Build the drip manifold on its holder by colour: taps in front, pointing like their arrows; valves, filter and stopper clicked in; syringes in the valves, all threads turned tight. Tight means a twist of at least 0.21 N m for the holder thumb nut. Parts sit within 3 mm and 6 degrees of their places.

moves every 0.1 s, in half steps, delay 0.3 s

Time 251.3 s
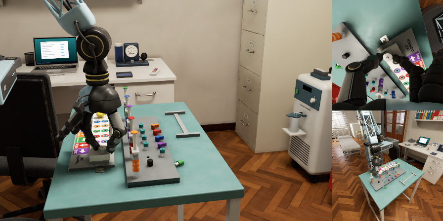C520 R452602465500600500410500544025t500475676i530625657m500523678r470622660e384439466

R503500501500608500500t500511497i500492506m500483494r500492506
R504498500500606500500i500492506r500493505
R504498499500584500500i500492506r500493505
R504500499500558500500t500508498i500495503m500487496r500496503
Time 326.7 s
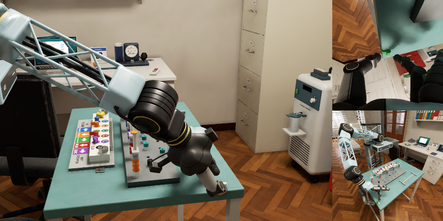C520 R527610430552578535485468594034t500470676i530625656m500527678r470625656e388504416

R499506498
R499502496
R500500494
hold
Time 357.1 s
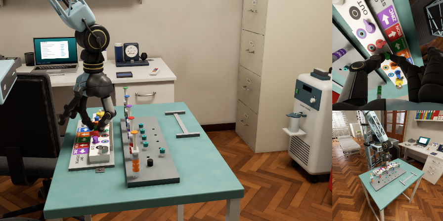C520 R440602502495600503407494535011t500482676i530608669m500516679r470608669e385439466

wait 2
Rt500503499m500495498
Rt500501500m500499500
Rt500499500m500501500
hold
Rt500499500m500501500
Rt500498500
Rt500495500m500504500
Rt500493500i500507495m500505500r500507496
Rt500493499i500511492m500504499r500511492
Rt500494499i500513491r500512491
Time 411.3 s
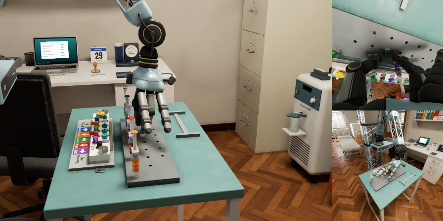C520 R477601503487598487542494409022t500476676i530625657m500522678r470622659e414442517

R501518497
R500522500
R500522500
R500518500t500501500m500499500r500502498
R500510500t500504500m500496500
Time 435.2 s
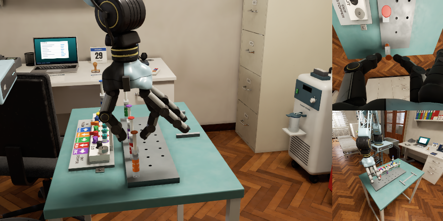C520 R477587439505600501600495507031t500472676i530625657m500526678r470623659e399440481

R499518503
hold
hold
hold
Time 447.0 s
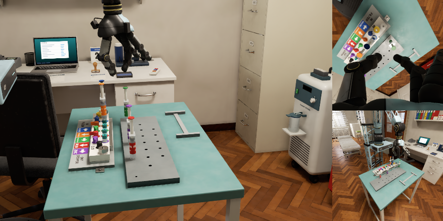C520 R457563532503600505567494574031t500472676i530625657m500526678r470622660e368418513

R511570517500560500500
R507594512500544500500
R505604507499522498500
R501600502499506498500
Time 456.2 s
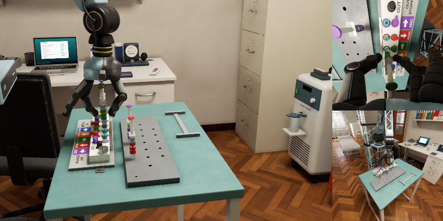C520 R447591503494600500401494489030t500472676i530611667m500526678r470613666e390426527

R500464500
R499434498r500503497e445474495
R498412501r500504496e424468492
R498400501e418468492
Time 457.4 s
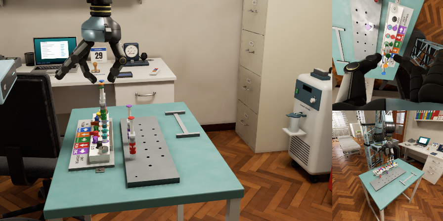C520 R449562500494600498408494462031t500472676i530625657m500526678r470622660e368418525

R522500466499420498500
R520498467499420498500
R520500467499422498500
R522500466500424500500
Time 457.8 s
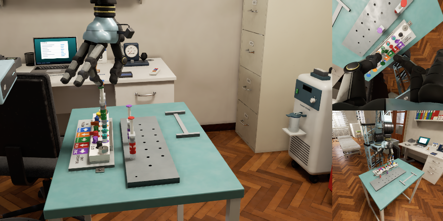C520 R453562492496600496444494417031t500472676i530625657m500526678r470622660e372419522

R520500469500424500500
R520500467500424500500
R520500467499424498500
R522500468499426498500
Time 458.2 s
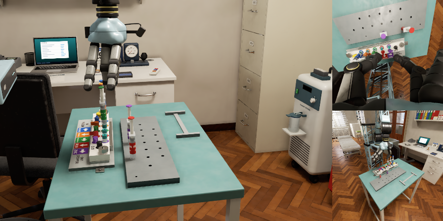C520 R458562485500600494498494400031t500472676i530625657m500526678r470622660e374420518

R520500469500426500500
R520500469500424500500
R522500466500424500500
R520498467500424500500
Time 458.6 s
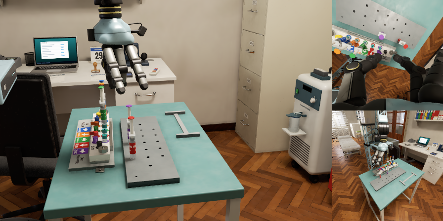C520 R462562479503600495552494415031t500472676i530625657m500526678r470622660e376421514

R520500467500424500500
R520512467500424500500e515514456
R522526466499424498500
R521554471502432499500
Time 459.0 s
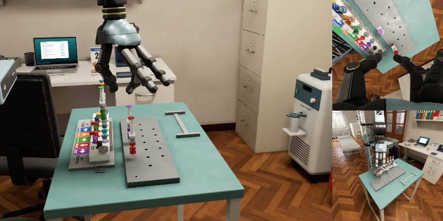C520 R468562471504600498592495462031t500472676i530625657m500526678r470622660e380423506

R517580477502442499500
R510598486499464498500
R504602492499484498500
R500596500
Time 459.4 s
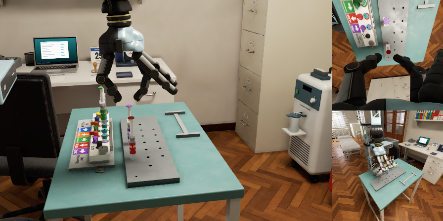C520 R471568465505600501600495508031t500472676i530625657m500526678r470622660e384427498

R500586500
R500558500
R498530501
R498510501
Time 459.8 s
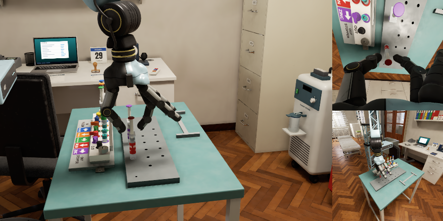C520 R473589463505600502597495526031t500472676i530625657m500526678r470622660e396435489

hold
R500500500
hold
hold
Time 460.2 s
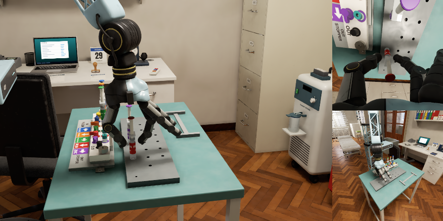C520 R473597463505600502597495525031t500472676i530625657m500526678r470622660e400439487

hold
R499502503500502500500
R499506503498504501500
R498512501498504501500
R501514502
R500514500
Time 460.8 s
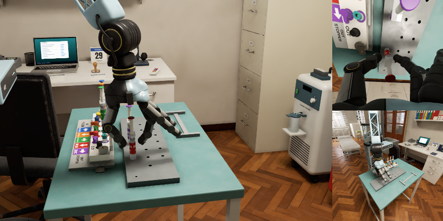C520 R473598464505600502597495524031t500472676i530625657m500526678r470622660e401439487

R500510500t500501500m500499500r500503497
R500506500t500504500m500496500
hold
Rt500504500m500496500
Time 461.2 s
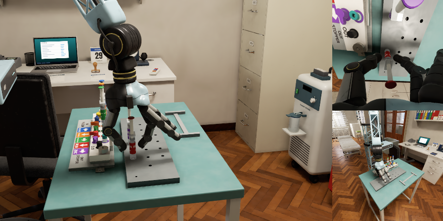C520 R473601464505600501597495523031t500472676i530625657m500526678r470622660e403440487

Rt500504500m500496500
Rt500504500m500496500
Rt500504500m500496500
Rt500504500m500496500
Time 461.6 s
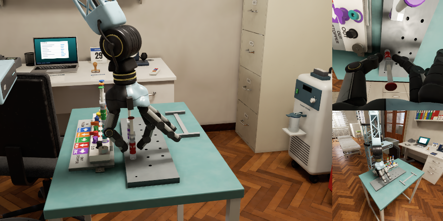C520 R473601464505600501597495523022t500476676i530625657m500521678r470621660e403440487

Rt500504500m500496500
Rt500499500m500499500
Rt500502499i500497502m500496498r500502498
Ri500494505m500495498r500499501
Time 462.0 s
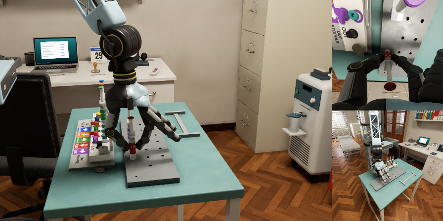C520 R473601464505600501597495523014t500480676i530625657m500518678r470621660e403440487

R498498501t500504499i500493506r500498502
R498490501i500492506r500497502
R500476500500502500500i500492506r500497502
R499446503500506500500i500493505
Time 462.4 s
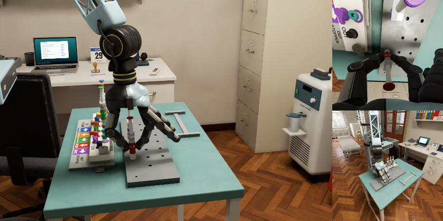C520 R473601464505600501597495523014t500480676i530620661m500517678r470619662e403440487

R496420506500514500500i500494504r500495503
R490416512500534500500r500494504
R485432518500556500500
R483460523500570500500r500496503
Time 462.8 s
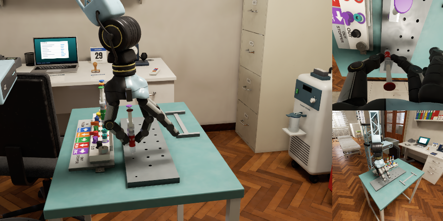C520 R473593464505600501598495520013t500481676i530612667m500517678r470616664e400438489

R478484526500578500500
R476498526501580502500
R478500527501580502500
R480500527500580500500
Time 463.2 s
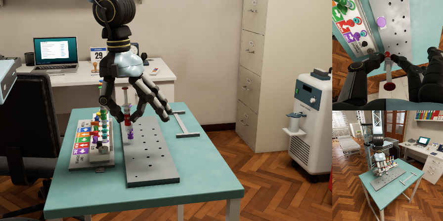C520 R469581468506600498597494478013t500481676i530609669m500517678r470610668e392430500

R480500527500580500500
R478500526500580500500
R478500527500580500500
R478500527500580500500
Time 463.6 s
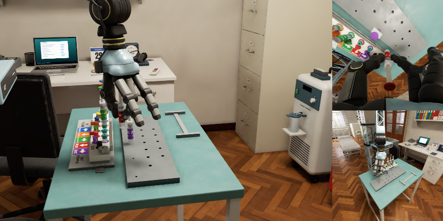C520 R464581474503600496562494422013t500481676i530609669m500517678r470608669e391427512

R478500527500580500500
R480500527500580500500
R478500527501580502500e499498530
R479500525501580502500
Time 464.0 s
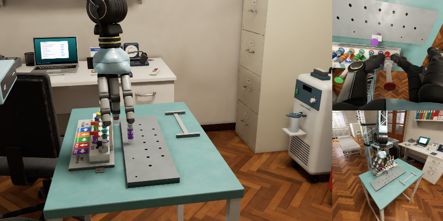C520 R459581479501600494508494400013t500481676i530609669m500517678r470608669e390426521

R479500525500580500500
R480500527500580500500
R478500527500580500500
R479502525500580500500
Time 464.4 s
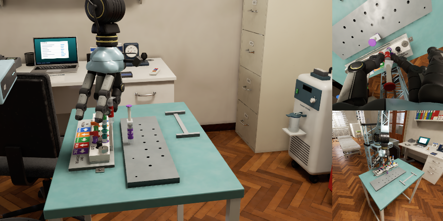C520 R454581485497600495450494413013t500481676i530609669m500517678r470608669e390426528

R481504524501576502500
R484512521501562502500
R489518515500546500500
R494518507500524500500
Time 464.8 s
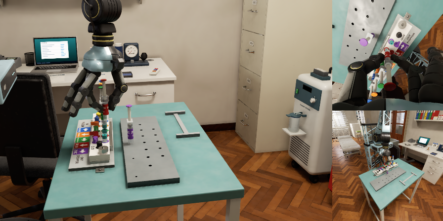C520 R450581490496600497414495449013t500481676i530609669m500517678r470608669e389426533

R496514501
hold
R500502500500500500500
hold
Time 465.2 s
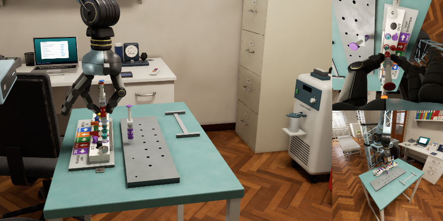C520 R448585492495600498403494476013t500481676i530609669m500517678r470608669e391427537

R500500500
hold
hold
hold
R500502500t500506498i500499501m500492497r500499500
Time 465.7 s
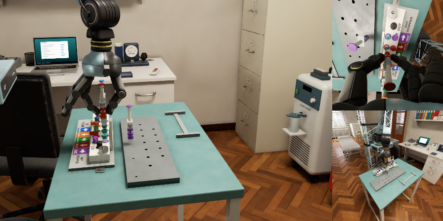C520 R448585492495600498403494476013t500481676i530609669m500517678r470608669e392428537

R500506500501496497500t500509497i500495503m500487495r500497502
R500508500i500492504m500486495r500494503
R499510498i500493504r500492504
R500512500i500492504
R499512503i500493503r500493503
R499510503r500495503
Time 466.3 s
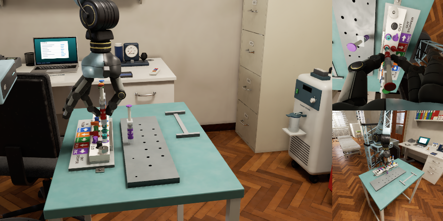C520 R448586492496600499404495474012t500481675i530605671m500516677r470606671e392428536

R501508502
R500510500
R499510498
R500510500
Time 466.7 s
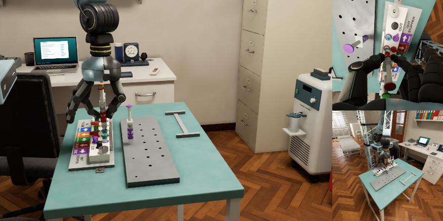C520 R448589493496600499404496474012t500481675i530595675m500516678r470597675e394429536

R500510500
R498510501
R498510501
R500500500
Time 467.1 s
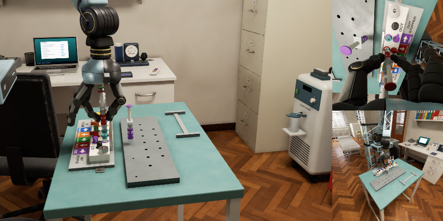C520 R448591493496600499404496474011t500482675i530595676m500516677r470596676e396430536

hold
hold
hold
hold
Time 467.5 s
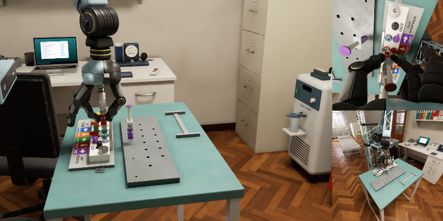C520 R448591493496600499404496474011t500482675i530595676m500516677r470596676e395430536

hold
hold
R501502502
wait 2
Rt500507497i500500501m500490496r500499500
Rt500502499i500500501m500496499
Rt500499500i500499500m500501500r500501500
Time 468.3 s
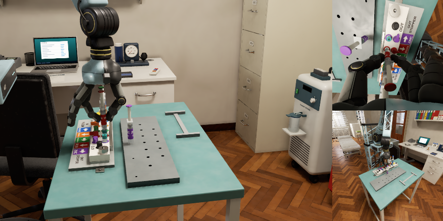C520 R448591493496600499404496474011t500482675i530595676m500516678r470596676e396430536

Ri500499500r500501500
Rt500499500m500501500
Rt500499500
Rt500496500i500503499m500503500r500502499
Rt500492500i500512494m500507500r500511494
Ri500517491m500507500r500517490
Ri500516490r500520487
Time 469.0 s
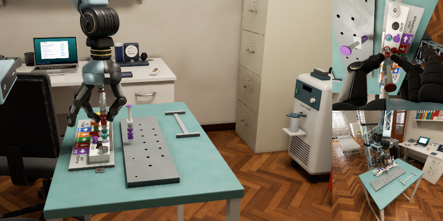C520 R448591493496600499404496474017t500479676i530595676m500519678r470596676e396430536

Ri500516489r500515489
Ri500513490r500512491
R500498500i500510493r500508494
R500490500i500506495
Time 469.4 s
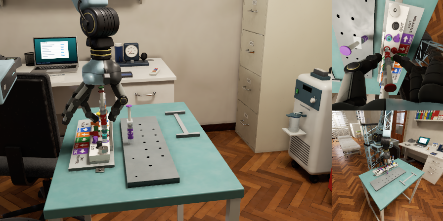C520 R448591493496600499404496474030t500472676i530614665m500525678r470616664e396430536

R500476500
R500448500r500501499
R500420500
R498404501
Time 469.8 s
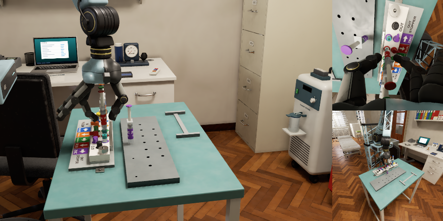C520 R448590493496600499404496474031t500472676i530624658m500526678r470623658e395430536

R497404499500498500500r500502498
R501420497500486500500
R506442498498470501500
R512470498499450503500
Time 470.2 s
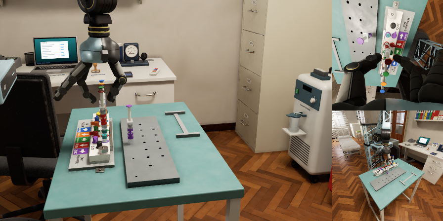C520 R448573493496600499404496474031t500472676i530625657m500526678r470623659e383423536

R516490498501434502500r500503497
R518500496501424502500
R516500496500422500500
R516500498499422498500
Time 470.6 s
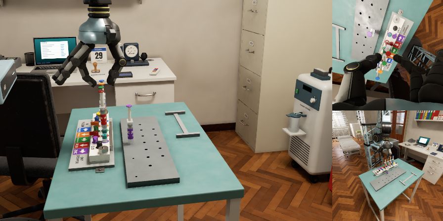C520 R450562492496600497414496448031t500472676i530625657m500526678r470623659e372419533

R516500498499422498500
R518500496500422500500
R518498496500422500500
R516500496500422500500
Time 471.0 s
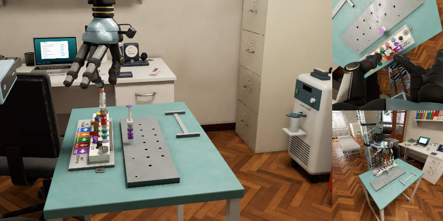C520 R454563492499600496463496407031t500472676i530625657m500526678r470622659e374420530

R516500496500422500500
R518500496499422498500
R518500496499422498500
R516498496499422498500
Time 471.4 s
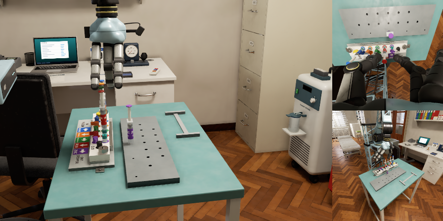C520 R457563491500600496513496401031t500472676i530625657m500526678r470622659e374420528

R518500496500422500500
R518500496500422500500
R518500496500422500500
R516500496499422498500
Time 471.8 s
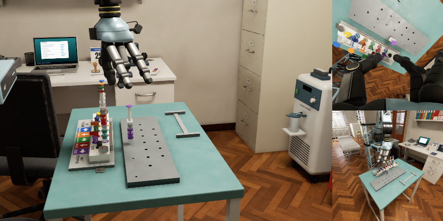C520 R461562490504600496565495424031t500472676i530625657m500526678r470622659e375420525

R516502498499422498500
R518516497500422500500
R518532496500424500500
R516562496500434500500
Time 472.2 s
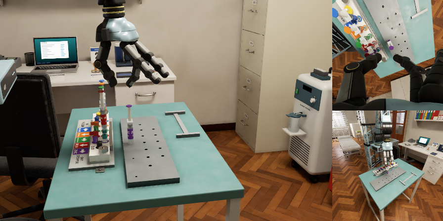C520 R465563489505600499598494480031t500472676i530625657m500526678r470622659e377421520

R512584498499450498500
R506598500499470498500
R502602499500488500500
R500594500
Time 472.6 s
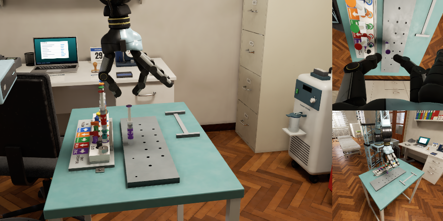C520 R468572489505600501597495524031t500472676i530625657m500526678r470622659e383423516

R502580499
R500552500501500497500
R498528501
hold
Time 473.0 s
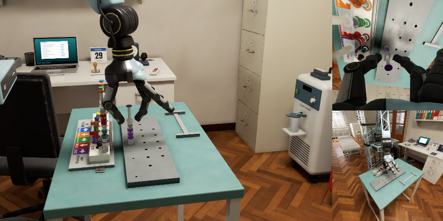C520 R469592489504600502594495533031t500472676i530625657m500526678r470622659e398431512

hold
hold
hold
R500500500
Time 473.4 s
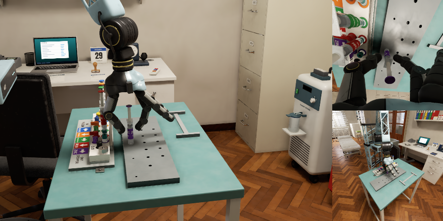C520 R469598489505600502594494533031t500472676i530625657m500526678r470622659e403434510

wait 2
R499502498
R499506498498500501500
R499510498
R500512500
R499512498
R499510498t500501500m500499500r500502498
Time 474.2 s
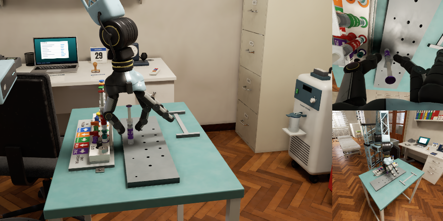C520 R469598488505600502594495533031t500472676i530625657m500526678r470622659e403435510

R500506500t500504500m500495500
hold
Rt500504500m500495500
Rt500504500m500495500
